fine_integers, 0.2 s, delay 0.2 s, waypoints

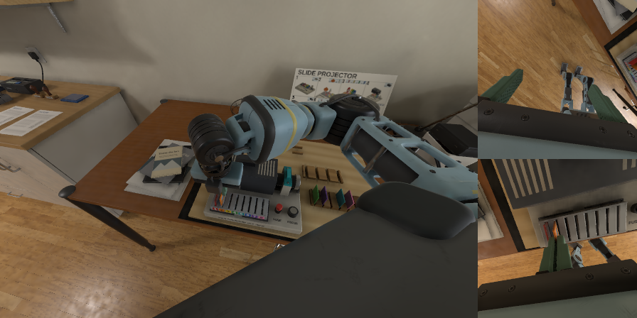R 418 -88 129, 10 -6 -99, -58 -82 -1, 2. L 397 304 401, 0 0 -100, 0 -100 0, 110. Base. Head -24 47. Camera 180 -32 520, 62 -28 -73, -41 -91 0
41849,-8794,12948,29663,-9399,1757,206,39712,30375,40078,31405,25,27,11000,0,0,0,-4231,8244

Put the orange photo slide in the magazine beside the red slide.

41767,-8976,11948,29626,-9504,1682,339,39713,30369,40077,31412,29,-5,11000,16,37,-1,-4231,8244
